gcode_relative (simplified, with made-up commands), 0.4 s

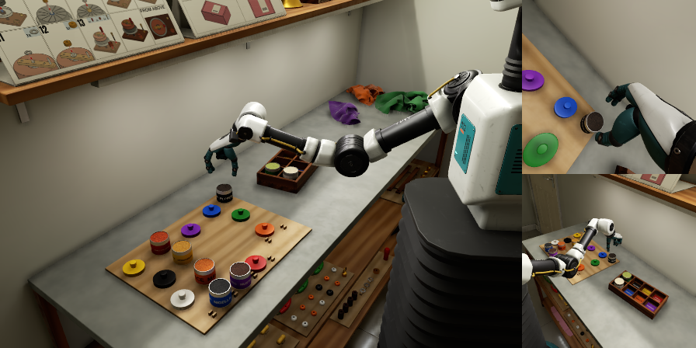R 682 -318 125, 0 0 -100, 97 -26 0, 66, tips 15 6 124, 24 87 125, 6 87 125, -10 40 66, -21 39 60. Base. Camera 429 857 792, 9 -86 -50, -99 -10 -1

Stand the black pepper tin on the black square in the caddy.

G91 G1 X0.4 Y-7.7 Z-60.0 A0.0 B0.0 C0.0 S66.1
